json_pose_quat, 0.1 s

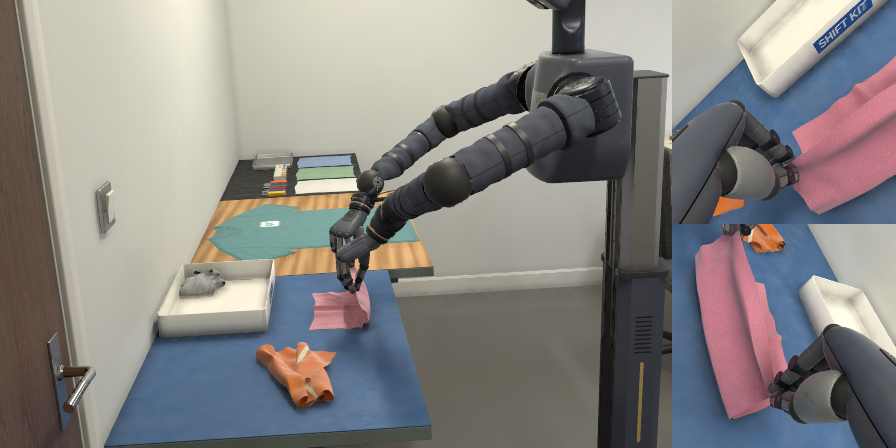R 557 -203 89, 4 5 -100, 65 76 6, 0, tips 13 40 125, 20 50 125, 4 48 126, -13 47 122, -28 48 109. L 554 25 104, 4 -1 -100, -100 7 -4, 0, tips 15 -40 125, 20 -52 126, 4 -48 126, -13 -47 122, -28 -49 110. Base. Camera 556 1844 748, 2 -97 -26, -100 0 -6
{"right": {"position": [0.557, -0.203, 0.089], "rotation": [0.012, 0.346, 0.938, 0.030], "gripper": 0.000, "thumb": [0.013, 0.040, 0.125], "index": [0.020, 0.050, 0.125], "middle": [0.004, 0.048, 0.126], "ring": [-0.013, 0.047, 0.122], "little": [-0.028, 0.048, 0.109]}, "left": {"position": [0.554, 0.025, 0.104], "rotation": [0.012, -0.680, 0.733, -0.016], "gripper": 0.000, "thumb": [0.015, -0.040, 0.125], "index": [0.020, -0.052, 0.126], "middle": [0.004, -0.048, 0.126], "ring": [-0.013, -0.047, 0.122], "little": [-0.028, -0.049, 0.110]}, "base": [0.000, 0.000, 0.000]}

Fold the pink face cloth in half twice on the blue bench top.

{"right": {"position": [0.574, -0.204, 0.077], "rotation": [0.002, 0.346, 0.938, 0.004], "thumb": [0.017, 0.062, 0.117], "index": [0.020, 0.038, 0.121], "middle": [0.005, 0.043, 0.123], "little": [-0.028, 0.049, 0.109]}, "left": {"position": [0.575, 0.025, 0.091], "rotation": [-0.015, -0.680, 0.733, 0.013], "thumb": [0.017, -0.061, 0.117], "index": [0.020, -0.039, 0.121], "middle": [0.005, -0.041, 0.123], "ring": [-0.013, -0.048, 0.122], "little": [-0.028, -0.050, 0.109]}}
